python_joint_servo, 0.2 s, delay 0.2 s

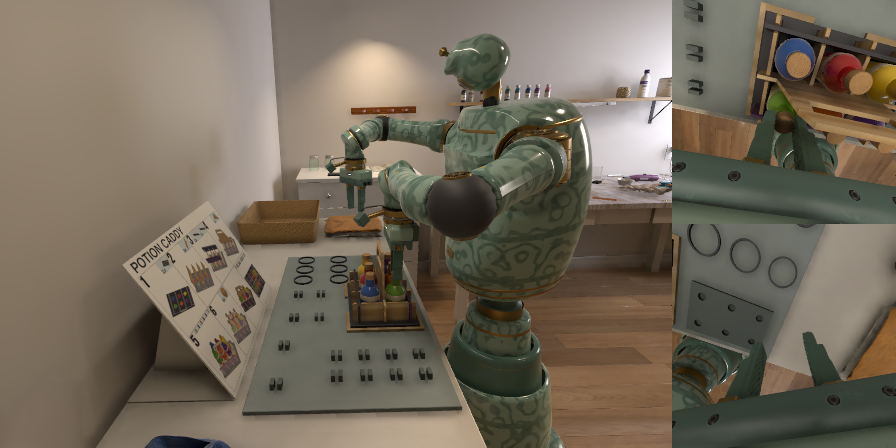R joints 106 53 -98 125 126 -104 70, 397 -211 183, -1 0 -100, 57 -82 -1, 42. L joints 92 50 -94 138 113 -105 122, 331 175 128, 1 0 -100, 0 -100 0, 20. Torso joints 306. Base. Camera 470 970 496, -1 -95 -30, -100 1 -3
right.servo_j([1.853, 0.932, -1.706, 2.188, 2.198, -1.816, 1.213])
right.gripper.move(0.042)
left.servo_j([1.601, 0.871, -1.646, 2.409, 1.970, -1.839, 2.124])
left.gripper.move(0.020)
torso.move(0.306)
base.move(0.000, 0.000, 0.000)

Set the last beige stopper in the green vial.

right.servo_j([1.856, 0.931, -1.706, 2.187, 2.201, -1.817, 1.214])
left.servo_j([1.595, 0.871, -1.649, 2.407, 1.964, -1.836, 2.118])
left.gripper.move(0.000)
